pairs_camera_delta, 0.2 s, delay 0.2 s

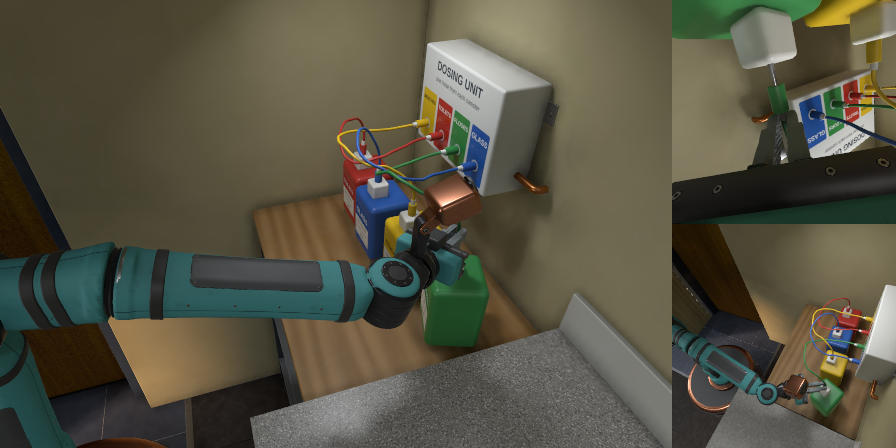R 219 17 823, 64 -38 67, -77 -38 51, 9. Camera 1630, -2 -79 -61

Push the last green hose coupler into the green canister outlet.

position x=+1 y=+16 z=+15 rotation rx=-1.2 ry=-0.3 rz=+0.5 grip=-9
